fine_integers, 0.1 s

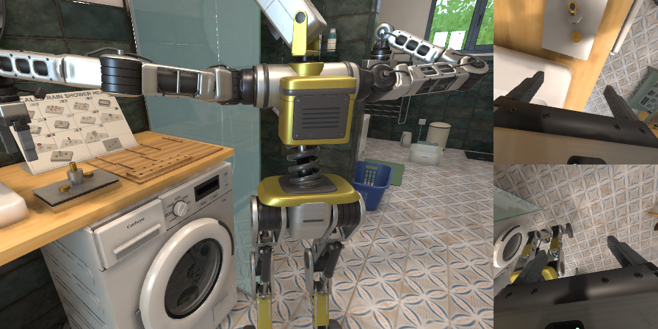R 241 -329 1130, 0 0 -100, 0 -100 0, 110. L -108 738 1062, 0 0 -100, -58 -81 0, 110. Base. Camera -744 217 1257, 93 -5 -37, -6 -100 -2
24092,-32933,112985,-31407,4,-16,11000,-10778,73803,106172,-29890,9642,33,11000,0,0,0

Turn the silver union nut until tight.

done
